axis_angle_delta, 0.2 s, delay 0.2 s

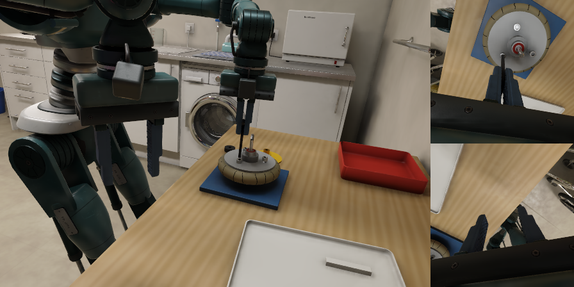R 307 -410 182, 0 0 -100, -77 -64 1, 49. L 428 -108 151, -1 -1 -100, 100 4 -1, 5. Base. Camera 463 -737 371, -14 91 -38, 98 17 6

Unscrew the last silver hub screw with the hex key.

right position: 0.0 0.0 0.0
left position: -0.3 0.1 0.0; rotation: -0.01 -0.01 -1.00 53.8; gripper: 0.0
base: 0.0 0.0 0.0
